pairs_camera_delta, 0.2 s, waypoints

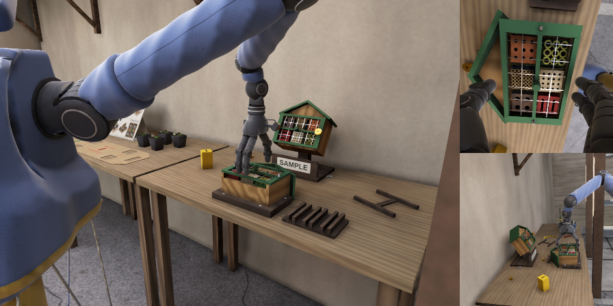R 92 36 1087, 1 96 29, -62 23 -75, 137, tips 0 -82 176, 15 78 178, -15 77 178. Base. Camera 480, -1 -96 -28

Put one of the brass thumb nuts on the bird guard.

position x=-7 y=-41 z=+11 rotation rx=+1.2 ry=-4.9 rz=-2.8 grip=-15 thumb thumb_x=+0 thumb_y=+4 thumb_z=+0 index index_x=+0 index_y=-12 index_z=+0 middle middle_x=+0 middle_y=-12 middle_z=+0 | base forward=+0 left=+0 turn_left=+0.0
